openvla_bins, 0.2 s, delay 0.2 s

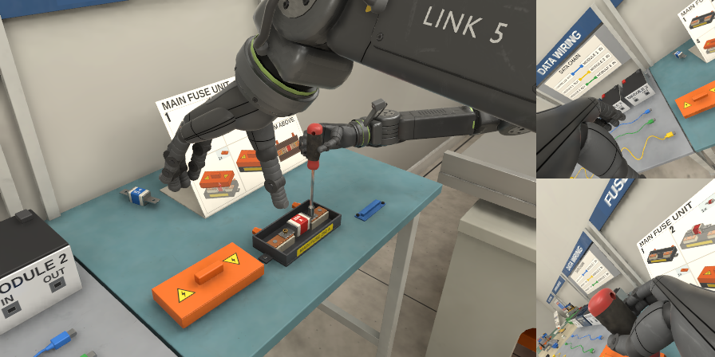R 95 -68 950, -53 51 -68, -85 -30 44, 23, tips 13 21 104, 18 56 105, 4 56 105, -11 55 102, -23 53 91. L -34 6 422, 1 86 51, 89 23 -40, 81, tips 13 10 103, 18 -89 104, 3 -90 105, -11 -90 102, -24 -88 86. Base. Camera 648, -1 -86 -51

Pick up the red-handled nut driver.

128 128 128 128 128 128 81 128 122 129 128 131 129 128 130 129 128 130 128 128 130 128 128 128 128 128 128 128 255 128 128 128 128 128 128 128 128 128 128 128 128 128 128 128 128 128 128
